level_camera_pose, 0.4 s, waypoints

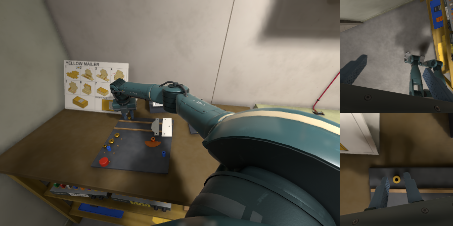R -231 469 590, -2 98 21, 99 0 11, 29. L -559 140 -150, 0 100 0, 67 0 74, 110. Base. Head -48 37. Camera 499, 0 60 80, 100 0 0
R442617397498598521599500511029 L360535212500600500567500574110 B500500500 E500500

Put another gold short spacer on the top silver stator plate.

R442619397
